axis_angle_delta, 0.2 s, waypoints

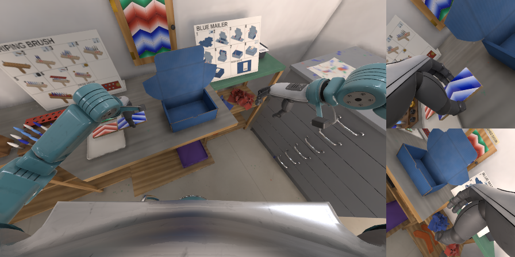R 441 -267 189, 18 -1 -98, 75 64 14, 56, tips 15 11 124, 22 82 126, 4 82 125. L 443 247 125, 0 0 -100, -93 -37 0, 50, tips 15 -13 124, 21 -78 125, 4 -78 126. Base. Head 0 57. Camera 127 0 540, 54 0 -84, 0 -100 0

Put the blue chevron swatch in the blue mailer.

right position: 0.0 0.0 0.0; rotation: 0.93 -0.25 0.28 0.1; thumb: 0.0 0.1 0.0; index: 0.0 0.0 0.0; middle: 0.0 0.0 0.0
left position: 2.7 -5.7 0.2; rotation: 0.00 0.00 1.00 0.5; gripper: 3.5; thumb: 0.1 -1.6 -0.2; index: 0.0 1.1 -0.2; middle: 0.0 0.7 -0.1
base: 0.0 0.0 0.0
head: 0.1 -0.1
